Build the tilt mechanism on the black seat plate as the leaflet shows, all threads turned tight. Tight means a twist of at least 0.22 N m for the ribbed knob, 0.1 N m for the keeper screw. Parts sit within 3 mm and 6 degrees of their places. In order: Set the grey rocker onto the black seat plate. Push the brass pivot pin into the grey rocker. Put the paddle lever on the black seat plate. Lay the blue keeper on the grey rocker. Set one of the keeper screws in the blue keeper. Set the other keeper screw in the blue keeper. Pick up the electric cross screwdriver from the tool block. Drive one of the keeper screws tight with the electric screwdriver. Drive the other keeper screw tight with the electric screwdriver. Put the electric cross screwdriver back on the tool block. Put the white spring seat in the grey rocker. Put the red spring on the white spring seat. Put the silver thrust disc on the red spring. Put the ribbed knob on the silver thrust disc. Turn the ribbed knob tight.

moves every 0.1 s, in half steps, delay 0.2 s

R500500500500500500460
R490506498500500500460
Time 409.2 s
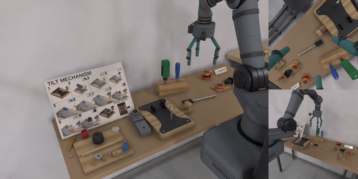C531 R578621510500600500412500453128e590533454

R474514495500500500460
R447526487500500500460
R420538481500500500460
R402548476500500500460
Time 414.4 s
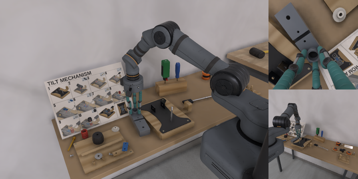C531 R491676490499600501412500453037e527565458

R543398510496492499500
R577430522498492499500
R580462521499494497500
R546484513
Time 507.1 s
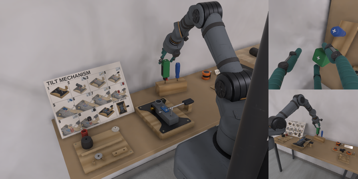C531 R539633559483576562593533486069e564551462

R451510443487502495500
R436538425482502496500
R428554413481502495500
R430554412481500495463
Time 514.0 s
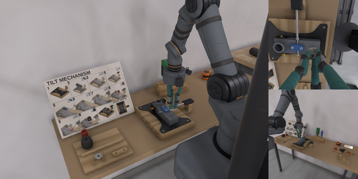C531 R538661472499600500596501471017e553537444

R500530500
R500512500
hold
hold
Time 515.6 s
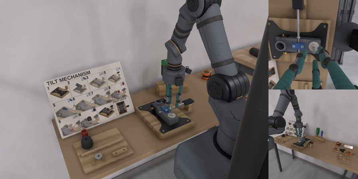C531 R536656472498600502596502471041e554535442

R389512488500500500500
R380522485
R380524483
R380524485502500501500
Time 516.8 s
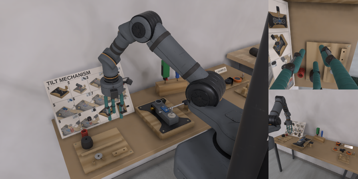C531 R464665463498600504596503471048e506551435

R379524487
R385524487503500503500
R410518490
R438512494
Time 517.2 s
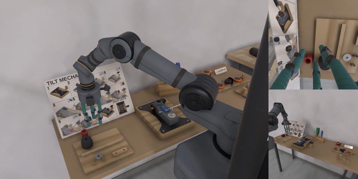C531 R438670460498600505596504471048e488567431

R470504501
hold
hold
hold
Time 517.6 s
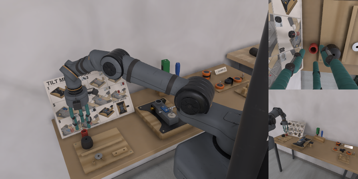C531 R427672458497600506596504471048e479581427

R498514499
R498528499502500501500
R498542499
R498548499
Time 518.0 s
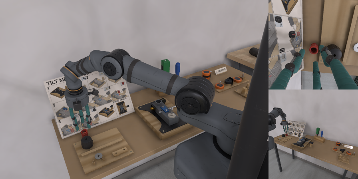C531 R427674458497600506596505471048e479581427

R497542501
R497532501
R499518502
hold
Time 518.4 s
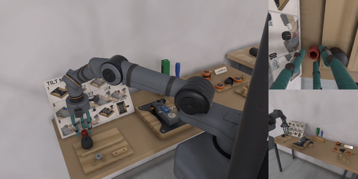C531 R427683458497600507596505471048e478587427

hold
R500500500500500500476
hold
hold
hold
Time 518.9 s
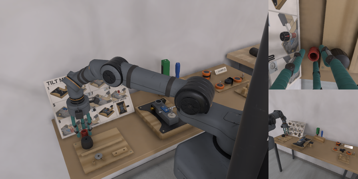C531 R427685459496600507596506471048e478588428

hold
hold
R500500500
R500500500502500501492
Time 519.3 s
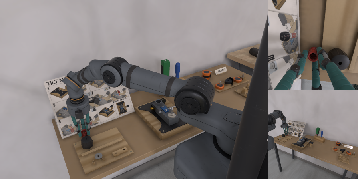C531 R427685458496600507596505471032e478588428

hold
hold
hold
hold
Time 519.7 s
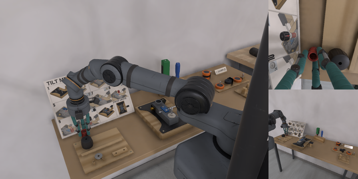C531 R427684458496600508596506471031e478588427

R515478501
R533458504
R569452509497500501500
R600460512
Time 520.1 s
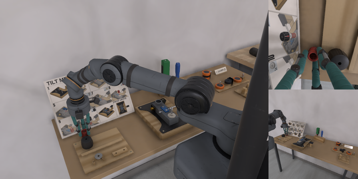C531 R428683458496600508596506471031e479585428

R616466515
R618466514
R617466512497500497500
R617466514
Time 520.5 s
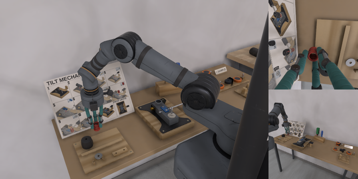C531 R446674461494600507596507471031e492565432

R616466515
R616466515
R617468514
R615468513497500497500
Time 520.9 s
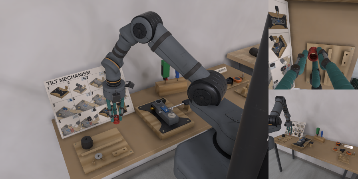C531 R471667464495600507596507471031e509550435

R614466515
R615466517
R616466515
R614466515498500499500
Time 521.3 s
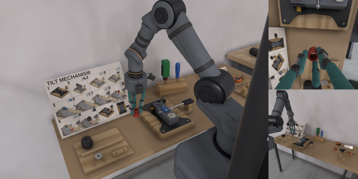C531 R496659467495600506596506471031e528540437

R614466515
R612470514
R598484513
R579502510499500497500
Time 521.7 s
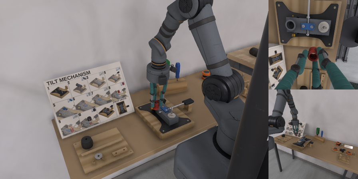C531 R521652470495600505596506471031e548533435

R544532508
R514556503
R499558502
R497544501500500500500
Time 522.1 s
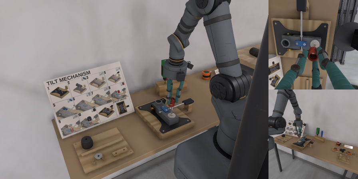C531 R538653472495600505596506472031e558532437

R501522498
hold
R500500500
hold
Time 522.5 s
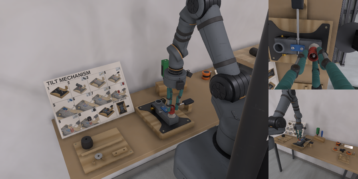C531 R538663473496600504596505471031e554537443

hold
R500500500499500497500
R501502498500500496500
R500506500500500496500
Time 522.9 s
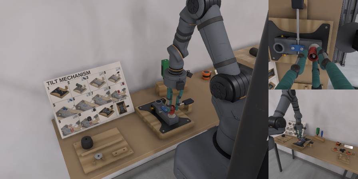C531 R538663473496600504596505471031e554537444

R500508500
R502510501
R502508501
R500500500
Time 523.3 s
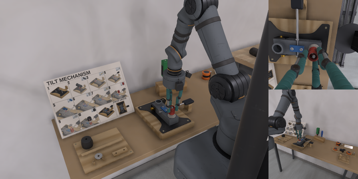C531 R538664473499600504596502471031e553538444

hold
R500500500
hold
hold
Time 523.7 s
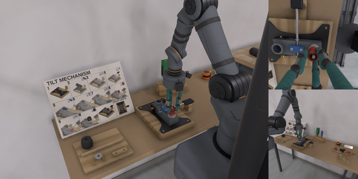C531 R538664473499600504596502472031e552538445

hold
R500494500
R500488500
R500490500
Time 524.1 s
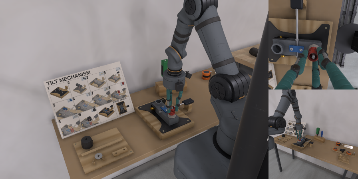C531 R538664472498600504596503472031e553538445

hold
hold
hold
R500500500
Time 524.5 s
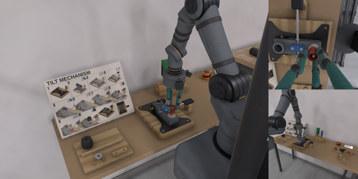C531 R538663472498600504596503472031e553537444

R503502499499500502500
R502506501
R500508500
R500510500
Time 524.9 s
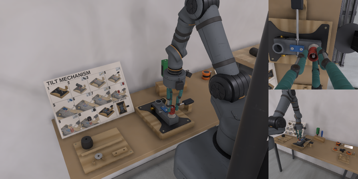C531 R538663472498600504596503472031e553537444

R500508500
R500500500
hold
R500500500
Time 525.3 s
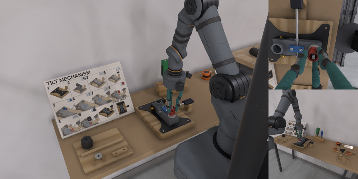C531 R538664473498600504596503472031e553538445

hold
hold
hold
R500492500
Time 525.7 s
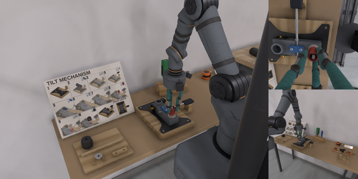C531 R538664472498600503596503472031e553538445

R500486500
hold
R500496500
hold
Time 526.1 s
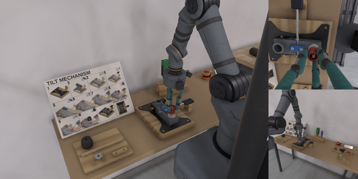C531 R538662472498600504596503472031e554537444

hold
hold
R500502500
R500504500
R500506500
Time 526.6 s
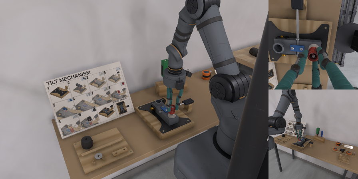C531 R538662473498600504596503472031e554537444

R500508500
R500510500
R500510500
R500508500
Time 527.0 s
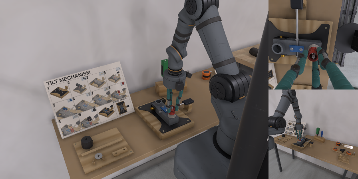C531 R538664473498600503596503472031e553538444

R500508500
hold
hold
hold
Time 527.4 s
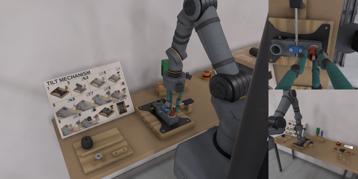C531 R538666473498600503596503472031e552539446

hold
R500500500500500500514
hold
hold
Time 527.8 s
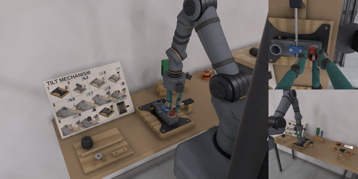C531 R538666473498600503596503472032e552539446

hold
hold
hold
R500476500
R495452496500504500500
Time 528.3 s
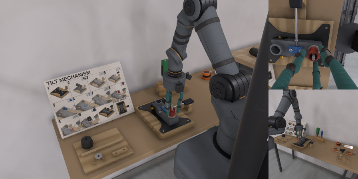C531 R538666473498600503596503472045e552539446

R472454483500516500500
R444472468500528500506
R414498455498532499500
R400516448498532499500
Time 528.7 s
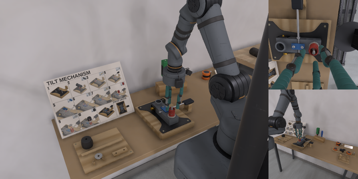C531 R536659471497600504594504467045e553535440

R398524443498534499500
R398524443497534501500
R397524444497534501500
R395524444497534501500
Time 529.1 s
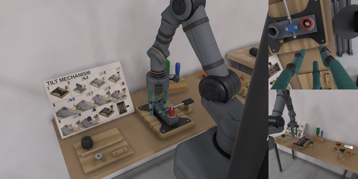C531 R516660461499600503583503445045e537536435

R395524444499534502500
R396524442499534502500
R398524443499534502500
R398524443499534502500
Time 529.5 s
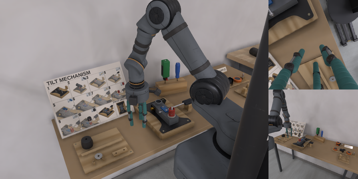C531 R493666448500600502566502425051e518540430

R395526444499534502500
R397524444497532501500
R395524444497532501500
R403524447499532502500
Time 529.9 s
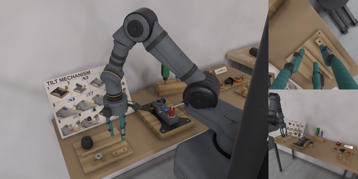C531 R471671436500600502545502411051e500547421

R429532461501522503500
R459534478501512503500
R485522494
hold
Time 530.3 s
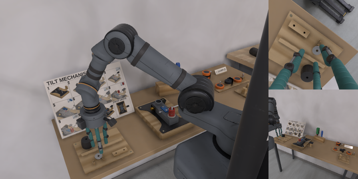C531 R451677425501600501525501403051e485557413

R502500501499500502500
R500500500
hold
R500502500
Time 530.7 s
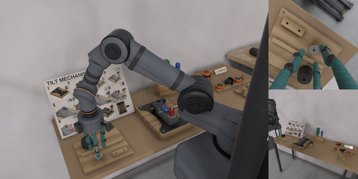C531 R449680424500600501523501403051e483559413

R500508500
R500518500
R498526499499500502500
R499528497
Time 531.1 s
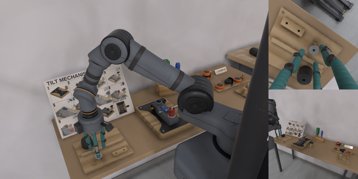C531 R449681424500600501523501403051e483560413

R499526497
R498520499
R500512500
hold
